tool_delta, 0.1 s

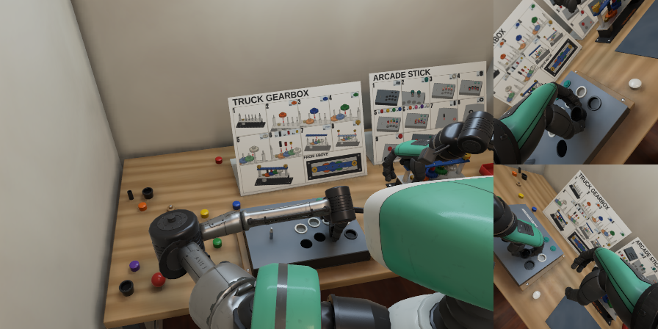R 349 584 645, 0 100 0, -51 0 86, 40, tips 15 19 124, 24 74 125, 6 74 125, -10 40 66, -22 39 59. L 209 725 619, 0 100 0, -17 0 -98, 25, tips 15 -25 124, 24 -65 125, 7 -65 125, -10 -43 56, -22 -42 51. Base. Camera 789, -1 63 78, 100 2 0

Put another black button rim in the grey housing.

R500500500500500500501t500499500i500500500m500500500r500500499l500500500 L500500501500500500504t500502500i500497500m500498500r500501500l501501500 B500500500
